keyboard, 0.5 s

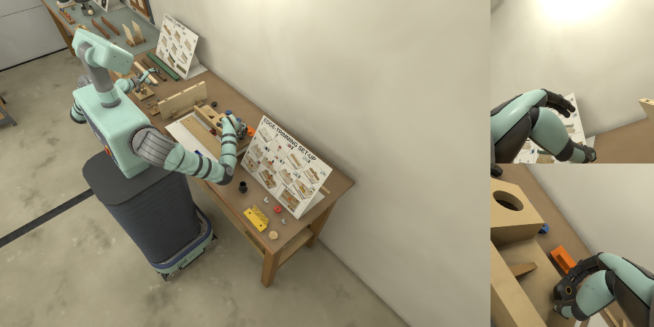R -26 1112 1035, 0 100 1, 62 0 78, 30, tips 14 16 104, 21 59 105, 6 58 105. L -524 1011 1404, 70 61 36, -28 71 -65, 60, tips 12 -3 104, 18 -76 105, 4 -76 105. Base. Camera 1182, 0 80 61, 100 0 0

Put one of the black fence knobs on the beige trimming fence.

R> d1 r1 e8 z2 thumb -1 -15 3 index 2 7 1 middle 0 6 1
